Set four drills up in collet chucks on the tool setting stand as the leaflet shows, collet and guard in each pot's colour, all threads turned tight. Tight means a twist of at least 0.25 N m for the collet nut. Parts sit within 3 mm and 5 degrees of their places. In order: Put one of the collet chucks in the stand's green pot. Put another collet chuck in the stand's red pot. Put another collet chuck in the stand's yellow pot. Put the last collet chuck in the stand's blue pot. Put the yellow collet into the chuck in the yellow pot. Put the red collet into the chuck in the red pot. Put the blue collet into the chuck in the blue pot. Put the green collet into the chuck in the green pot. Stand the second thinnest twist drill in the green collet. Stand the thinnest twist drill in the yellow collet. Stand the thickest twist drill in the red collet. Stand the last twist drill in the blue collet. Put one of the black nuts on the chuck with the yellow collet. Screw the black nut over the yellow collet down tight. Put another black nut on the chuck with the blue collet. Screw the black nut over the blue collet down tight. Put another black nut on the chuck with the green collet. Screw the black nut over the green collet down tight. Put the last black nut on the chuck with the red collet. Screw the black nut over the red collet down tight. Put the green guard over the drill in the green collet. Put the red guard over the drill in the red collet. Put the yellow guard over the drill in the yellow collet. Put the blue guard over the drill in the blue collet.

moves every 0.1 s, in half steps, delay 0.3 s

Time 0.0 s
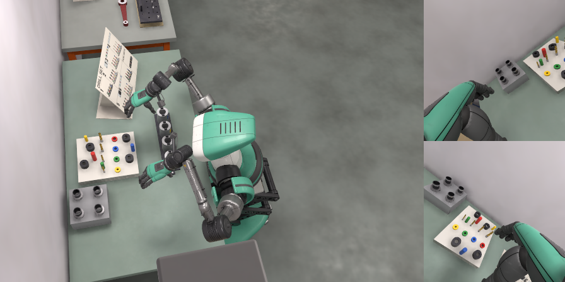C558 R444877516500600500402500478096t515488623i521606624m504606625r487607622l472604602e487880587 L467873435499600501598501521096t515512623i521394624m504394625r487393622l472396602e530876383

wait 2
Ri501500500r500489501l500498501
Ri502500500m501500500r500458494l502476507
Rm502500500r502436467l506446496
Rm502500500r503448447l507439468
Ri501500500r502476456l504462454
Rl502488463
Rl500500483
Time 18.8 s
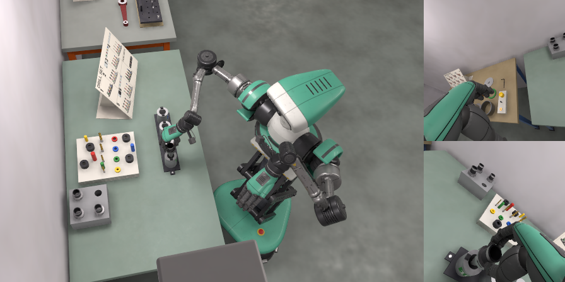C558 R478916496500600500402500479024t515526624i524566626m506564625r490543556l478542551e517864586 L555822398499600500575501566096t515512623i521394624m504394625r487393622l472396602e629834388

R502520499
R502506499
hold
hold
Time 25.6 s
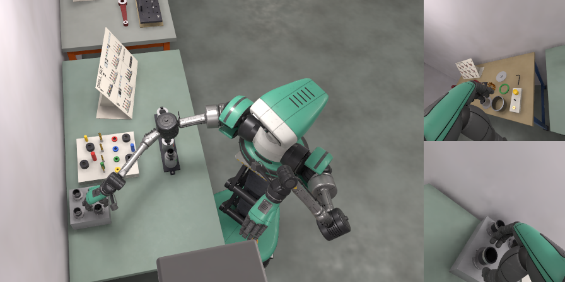C558 R402926421500600500402500479047t515516624i524578626m506578625r490540566l479539560e475871496 L556822372499600500562501578096t515512623i521394624m504394625r487393622l472396602e630834375

R500502500
Rt500503500i500496500m500497500
Rt500505500i500494500m500495500
Ri500494500m500495500
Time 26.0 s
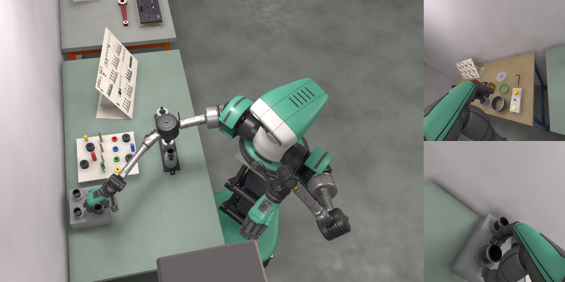C558 R402930421500600500402500479047t515516624i524578626m506578626r490540566l479539560e475873496 L556822372499600500562501578096t515512623i521394624m504394625r487393622l472396602e630834375

Rt500504500i500493500m500495500
Rt500504500i500493500m500495500
Rt499504500i500493500m500495500
Rt499504500i500498500m500495500
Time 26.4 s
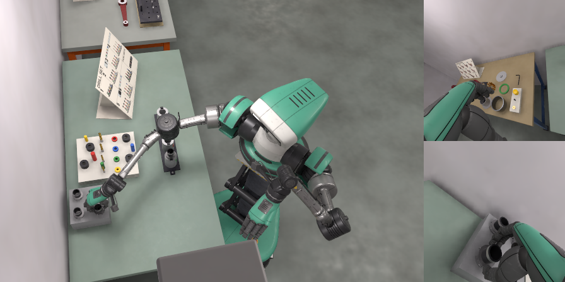C558 R402930421500600500402500479037t515521624i524572626m506573625r490540566l479539560e475873496 L556822372499600500562501578096t515512623i521394624m504394625r487393622l472396602e630834375

Rt500504500m500494500
Rt500505500i499499499m500495500
Rt500501500i499496499m500499500
Rt501508498i499492498m500496498r500500499l500500499
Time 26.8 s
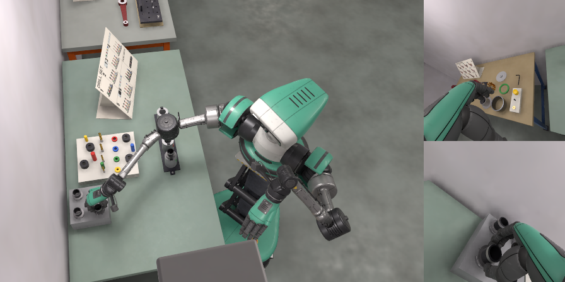C558 R402930421500600500402500479028t515524624i524567626m506567626r490540566l479539560e475873496 L556822372499600500562501578096t515512623i521394624m504394625r487393622l472396602e630834375

Rt501515495i499488497m500493496r500500497l500500497
Rt502521494i498487497m499490496l501500497
Rt502520494r500500497
Ri498487496r500500497l501501498
Rm500493497l501501498
Rr500500497l500500498
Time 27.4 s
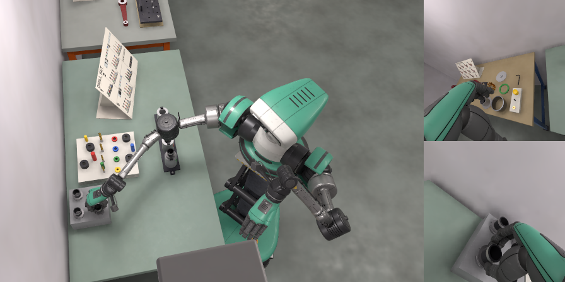C558 R402930421500600500402500479024t515527624i524566626m506564625r490540563l479539557e475873496 L556822372499600500562501578096t515512623i521394624m504394625r487393622l472396602e630834375

R502496499r500500497l500500498
R502478499
R502458499r500501497l500501498
R500440500
R501430502
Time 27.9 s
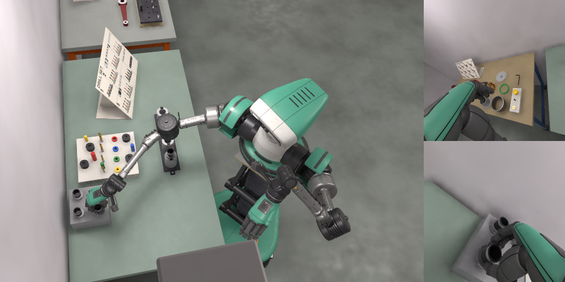C558 R402930421500600500402500479023t515527624i524566626m506563625r490540559l479540554e475873496 L556822372499600500562501578096t515512623i521394624m504394625r487393622l472396602e630834375

R501432502r500501499l500501499
R504440503
R515450510500498500500
R530458520500494500500r500501499l500500499
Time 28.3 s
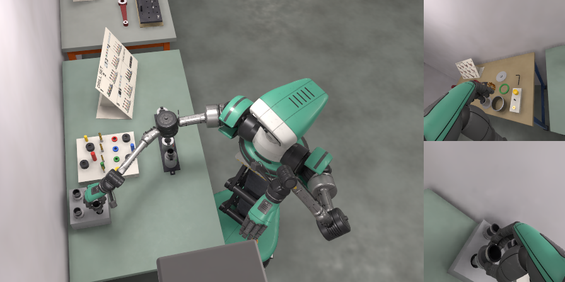C558 R402918421500600500402500479023t514527624i524566626m506563624r490541557l478541552e475869497 L556822372499600500562501578096t515512623i521394624m504394625r487393622l472396602e630834375

R551466538500490500500
R568468551499488498500
R576472558499486498500
R581476558499486498500
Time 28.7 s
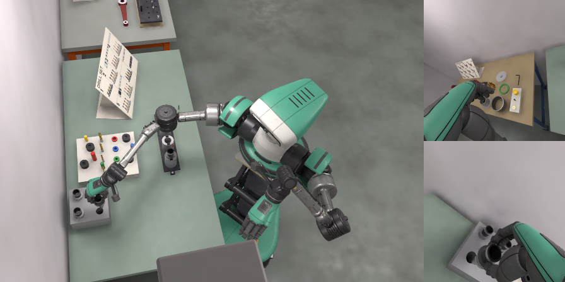C558 R406908424500600500403500476023t515527624i524566626m506563624r490542556l478542551e474865502 L555822372499600500562500578096t515512623i521394624m504394625r487393622l472396602e630834375

R582480557501486497500
R582482557501486497500
R582482560502486499500
R582482560501486497500
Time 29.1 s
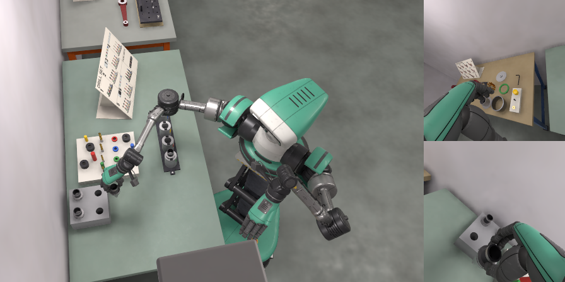C558 R423903436499600499406499467023t514527624i524566626m506563624r490542556l478542551e474864523 L556822373499600500562500578096t515512623i521394624m504394625r487393622l472396602e630834375

R582482560501486497500
R581484558501486497500
R575486552501488497500
R565488546501490497500
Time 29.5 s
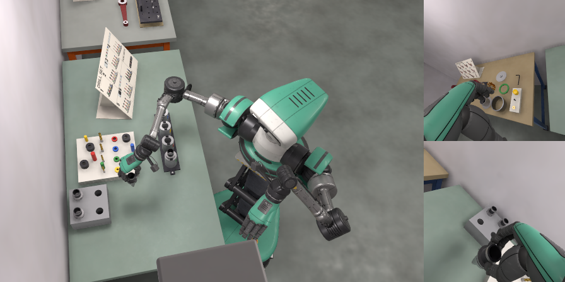C558 R440900449499600500410499457023t514527624i525566626m506563624r490542556l478542551e480863541 L556822372499600500562500578096t515512623i521394624m504394625r487393622l472396602e630834375

R549490534501492497500t502520494i497486496m501495498r499501500
R534492524500494500500
R519494513500496500500
hold
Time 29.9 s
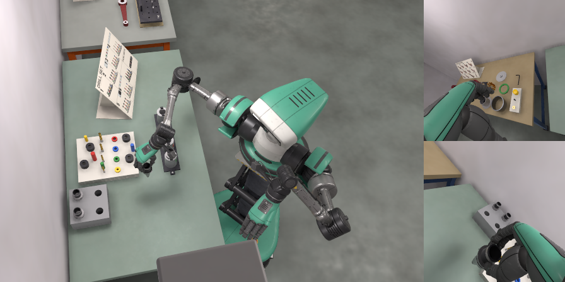C558 R455898460500600500414500450023t514527624i524566626m506563624r490542556l478542551e489862556 L556822373499600500562500578096t515512623i521394624m504394625r487393622l472396602e630834375

hold
hold
hold
hold
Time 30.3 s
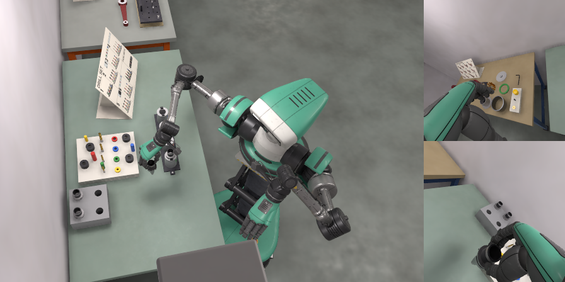C558 R458897462500600500415499448023t514527624i524566626m506563625r489543556l478542551e492862560 L556822373499600500562501578096t515512623i521394624m504394625r487393622l472396602e630834375

B499500496
B495501484
B489502467
B484503452
B480504442
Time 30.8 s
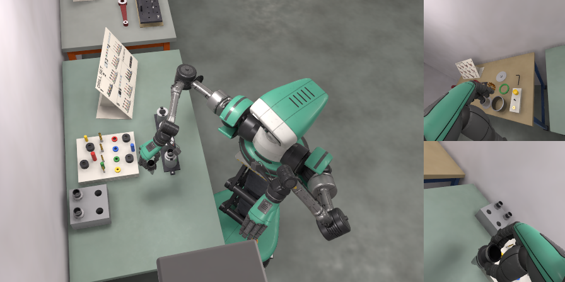C558 R458898463500600500415500448023t514527624i524566626m506563625r489543556l478542551e492862560 L555822373499600500563501578096t515512623i521394624m504394625r487393622l472396602e630834375

B478504436
B479504436
B481504442
B485503453
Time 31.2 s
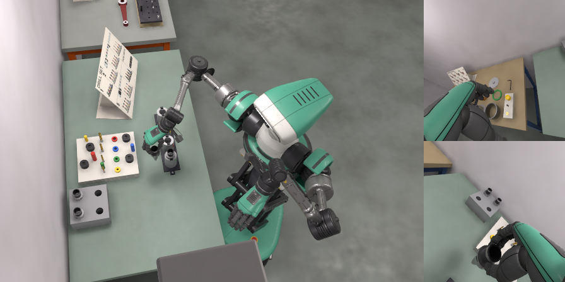C558 R462898485500600500408500460023t514527624i524566626m506563625r489543556l478542551e509862577 L546822383499600501573500569096t515512623i521394624m504394625r487393622l472396602e620834375

B490502468
B495501485
hold
hold
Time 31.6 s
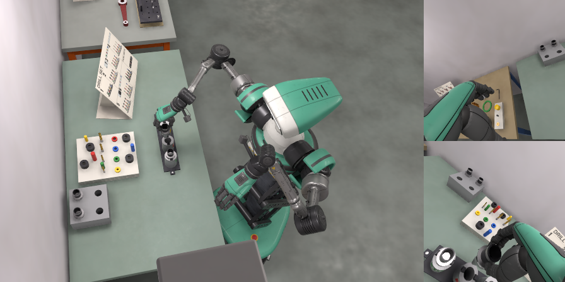C558 R472897514500600500403499476023t514527624i524566626m506563625r489543556l478542551e533862596 L537822399499600500583501555096t515512623i521394624m504394625r487393622l472396602e608834378

hold
hold
hold
R503506501
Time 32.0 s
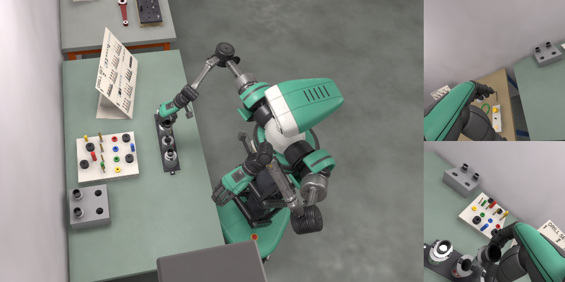C558 R473898517500600500402500479023t514527624i524566626m506563625r489543556l478542551e537862598 L535822400499600501585501553096t515512623i521394624m504394625r487393622l472396602e606834378

R502518499t504520494i498486496
R502524499
R501522502
R501522502
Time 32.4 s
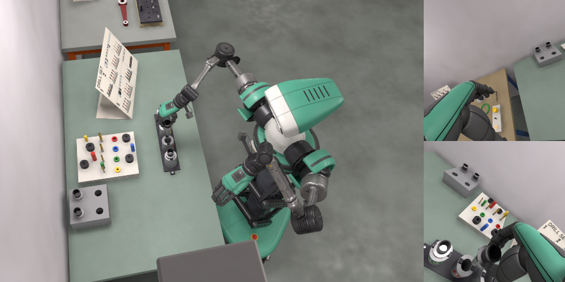C558 R473898518500600500402500479023t514527624i524566626m506563625r489543556l478542551e537862598 L535822401499600501585501553096t515512623i521394624m504394625r487393622l472396602e607834378

R503522501
R502522499
R502522499
R503520501
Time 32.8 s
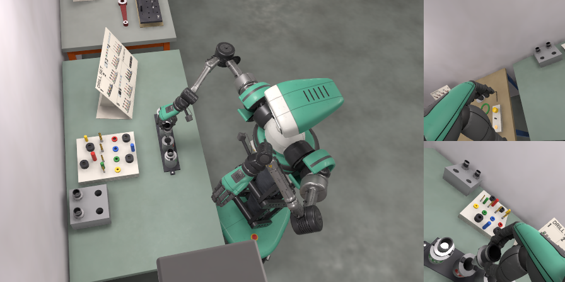C558 R473904518500600500402500479023t515527624i524566626m507563625r489543556l478542551e538862599 L535822400499600501585501553096t515512623i521394624m504394625r487393622l472396602e607834378

R501518502
R499522503
R497528504
R499538503
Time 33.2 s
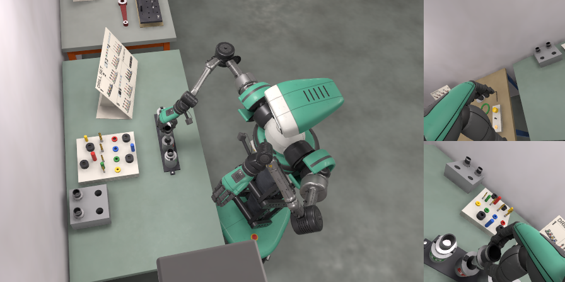C558 R473910517500600500402500479023t515527624i524566626m507563625r489543556l478542551e538862599 L535822400499600501585501553096t515512623i521394624m504394625r487393622l472396602e607834378

R501546502
R500546500t502519494m499496499
R500540500
R501530502
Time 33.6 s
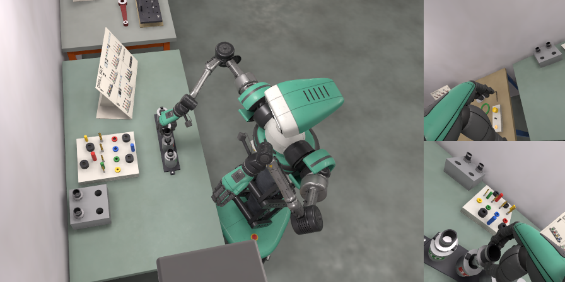C558 R473917518500600500402500479023t515527624i524567626m507563624r489543556l478542551e538862599 L535822400499600501585501553096t515512623i521394624m504394625r487393622l472396602e607834378

R502516499
R502506499
hold
hold
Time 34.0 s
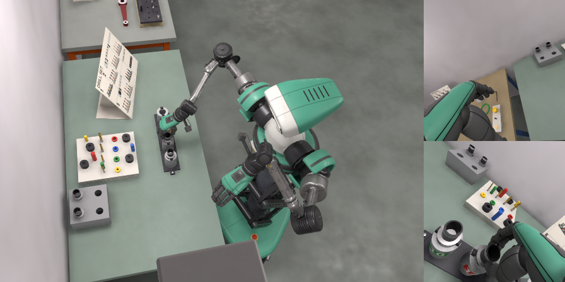C558 R473927518500600500402500479022t514528624i524567626m506563625r489543556l478542551e537862598 L535822400499600501585501553096t515512623i521394624m504394625r487393622l472396602e607834378

hold
R500500500t503514496i498488496m500497499
Rt501505499i499496499m500499500
Rt500499500i500501500m500501500
Rt500499500i500502500m500502500
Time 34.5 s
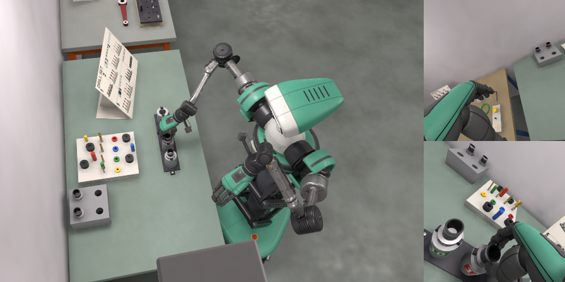C558 R473928518500600500402500479022t514528624i524567626m506563625r489543556l478542551e537862598 L535822400499600501585501553096t515512623i521394624m504394625r487393622l472396602e607834378

Rt500499500i500502500m500502500
Rt500498500i500502500m500503500
Rt500495500i500506500m500507500r500499501l500499501
Rt501489500i500510499m500512500r500500503
Rt501492500i499507499r500499504l501498505
Rt501496500r501497504l501499504
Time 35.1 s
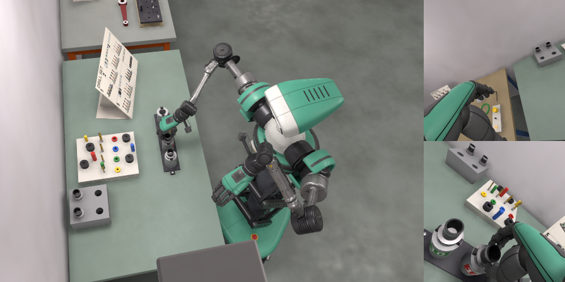C558 R473928518500600500402500479029t514524624i524570626m506566625r489543556l478542551e537862598 L535822400499600501585501553096t515512623i521394624m504394625r487393622l472396602e607834378

Rr500498506l501498504
Rm501501500r500500504l501499505
R502496499r500501503
R502480499r500500502
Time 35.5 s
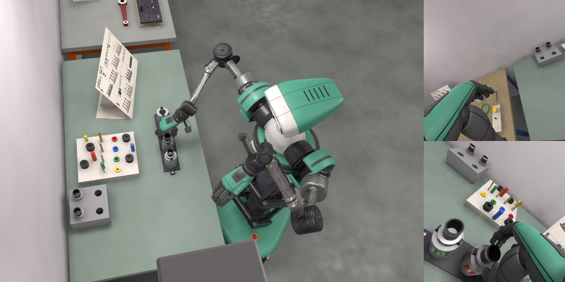C558 R473928518500600500402500479047t515516624i524578625m506577625r490540561l478540555e537862598 L535822400499600501585501553096t515512623i521394624m504394625r487393622l472396602e607834378

R500462500
R501446502r500499501
R501440502r500500501
R500448500
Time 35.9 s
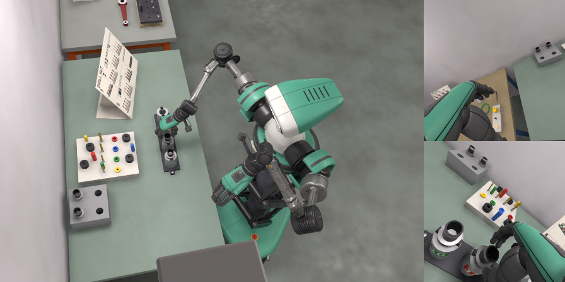C558 R473925518500600500402500479047t515516624i523578625m507577625r490541565l479539559e537862598 L535822400499600501585501553096t515512623i521394624m504394625r487393622l472396602e607834378

R499462498
R499480498
R500494500
hold
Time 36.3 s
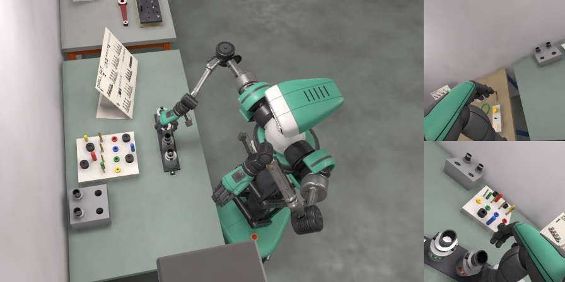C558 R473914518500600500402499479047t515516624i523578625m507577625r490540566l479539560e539861599 L535822400499600501585501553096t515512623i521394624m504394625r487393622l472396602e607834378

hold
hold
hold
R499500503
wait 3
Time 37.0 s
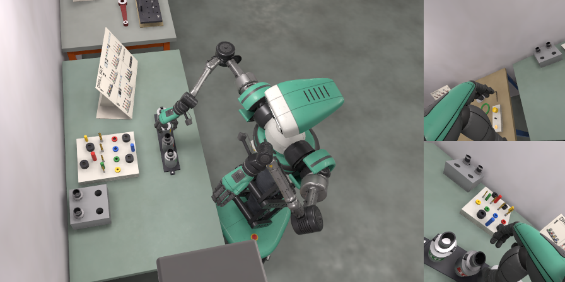C558 R473912518500600500402500479047t515516624i523578625m507577625r490540566l479539560e539861599 L535822400499600501585501553096t515512623i521394624m504394625r487393622l472396602e607834378

B501500502
B503500511
B505500523
B508499535
B511499546
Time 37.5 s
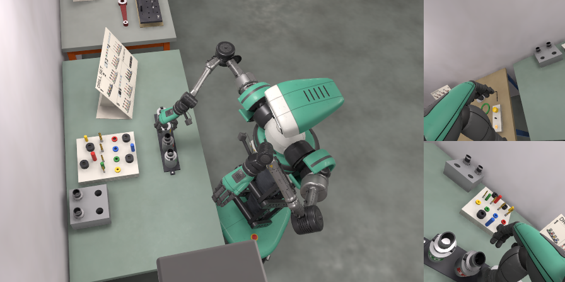C558 R472912518500600500402500478047t515516624i523578625m507577625r490540566l479539560e539861599 L536822400499600501584501554096t515512623i521394624m504394625r487393622l472396602e607834378

B513500556
B515500563
B517499569
B518499574
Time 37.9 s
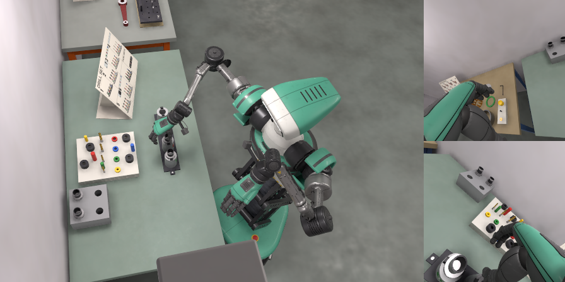C558 R467912499500600500406500467047t515516624i523578625m507577625r490540566l479539560e525861590 L544822390499600500577501563096t515512623i521394624m504394625r487393622l472396602e615834377

B518500577
B518500576
B517500573
B516500569
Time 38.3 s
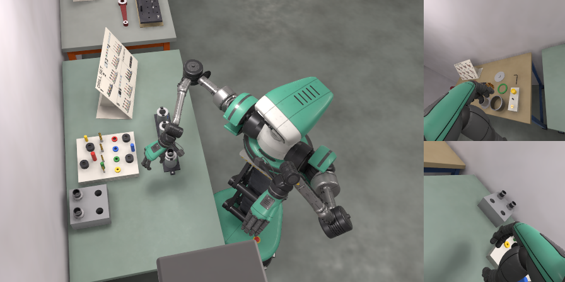C558 R462912465500600500415500447047t515516624i523578625m507577625r490540566l479539560e500861567 L560822375499600500562501578096t515512623i521394624m504394625r487393622l472396602e632834377

B515499563
B513499555
B511500545
B508500534
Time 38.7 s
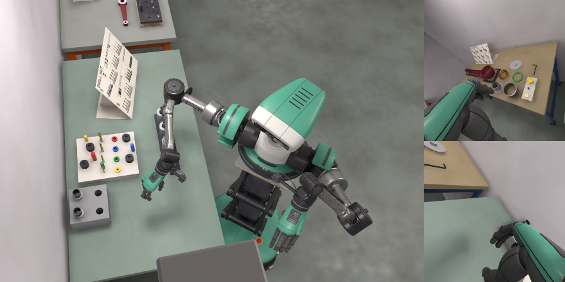C558 R465912430500600500428500430047t515516624i523578625m507577625r490540566l479539560e480861537 L581822363499600500544501590096t515512623i521394624m504394625r487393622l472396602e651834381

B505499522
B502500510
hold
hold
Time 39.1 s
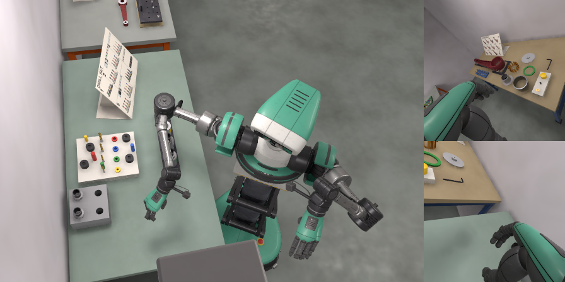C558 R470912410500600500438500422047t515516624i523578625m507577625r490540566l479539560e471861516 L593822358499600500532500595096t515512623i521394624m504394625r487393622l472396602e662834386

hold
hold
R476502502500506500500
R448502506500512500500
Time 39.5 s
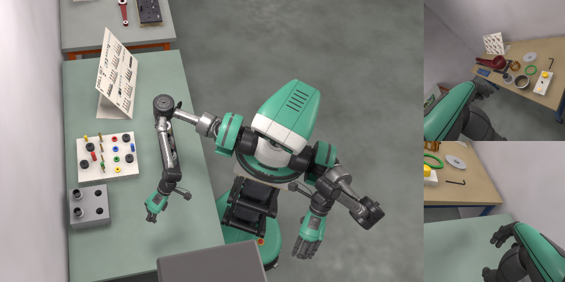C558 R471912409500600500438500421047t515516624i523578625m507577625r490540566l479539560e470861513 L594822358499600500531501595096t515512623i521394624m504394625r487393622l472396602e663834387

R423502509500516500500
R403504511500520500500
R391504511500524500500
R391504511500524500500
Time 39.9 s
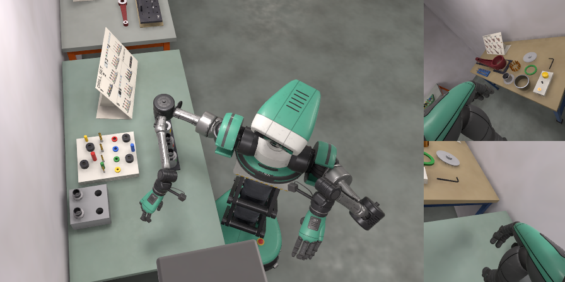C558 R463912409500600500434500425047t515516624i523578625m507577625r490540566l479539560e470861514 L594822358499600500531501595096t515512623i521394624m504394625r487393622l472396602e663834387

R392506512501524502500
R392504512499524503500
R391504511499524503500
R391504511501524502500
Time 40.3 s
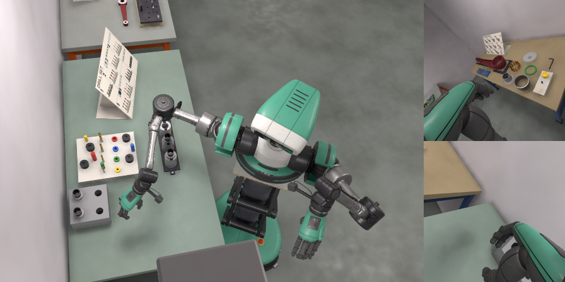C558 R440914412501600500422501437047t515516624i523578625m507577625r490540566l479539560e470860513 L594822358499600500531501595096t515512623i521394624m504394625r487393622l472396602e663834387

R391506511501524502500
R391506511499526503500
R393508510499526503500
R396510511501524502500
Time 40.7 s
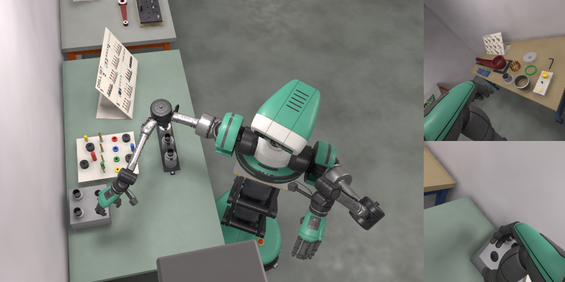C558 R416915414501600500412501452047t515516624i523578625m507577625r490540566l479539560e468862507 L594822358499600500531501595096t515512623i521394624m504394625r487393622l472396602e663834387

R402512509501522502500
R411512509499520503500e493510435
R435514507499516503500
R458514503499510503500
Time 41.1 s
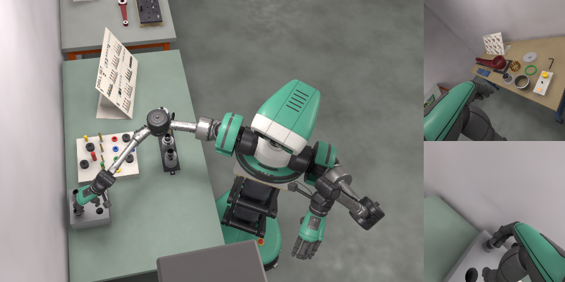C558 R393917416501600500405501469047t515516624i523578625m507577625r490540566l479539560e465865496 L594822358499600500531501595096t515512623i521394624m504394625r487393622l472396602e663834387

R480512502501506502500
hold
hold
hold
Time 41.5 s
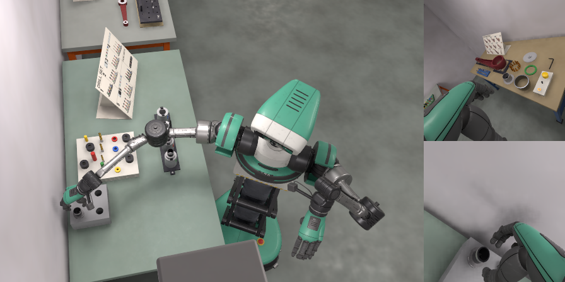C558 R380920418501600500402501479047t515516624i523578625m507577625r490540566l479539560e464867484 L594822358499600500531501595096t515512623i521394624m504394625r487393622l472396602e663834387

hold
hold
R501498497
R500498496
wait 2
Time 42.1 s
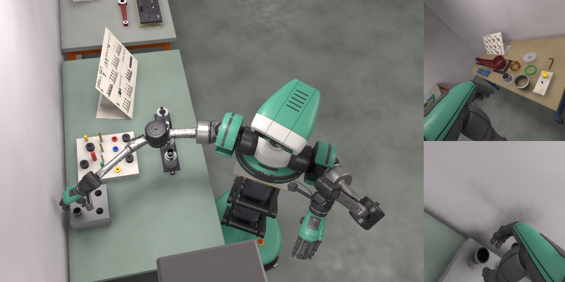C558 R380920418500600500402500480047t515516624i523578625m507577625r490540566l479539560e464868483 L594822358499600500531501595096t515512623i521394624m504394625r487393622l472396602e663834387

hold
R502512495
R503524489
R502532492
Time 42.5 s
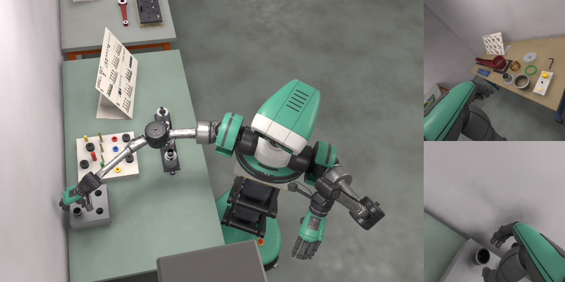C558 R380920417500600500402500480047t515516624i523578625m507577625r490540566l479539560e464868482 L594822358499600500531501595096t515512623i521394624m504394625r487393622l472396602e663834387

R501534497498500501500
R502530499
R500524500
R500514500
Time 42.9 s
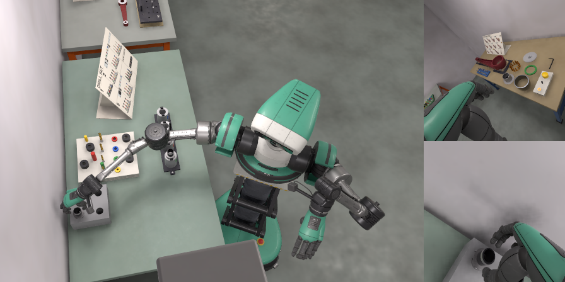C558 R380925416500600500402501480047t515516624i523578625m507577625r490540566l479539560e464869481 L594822358499600500531501595096t515512623i521394624m504394625r487393622l472396602e663834387

hold
hold
Rt500502500i500498500m500498500
Rt500505500i500495500m500495500
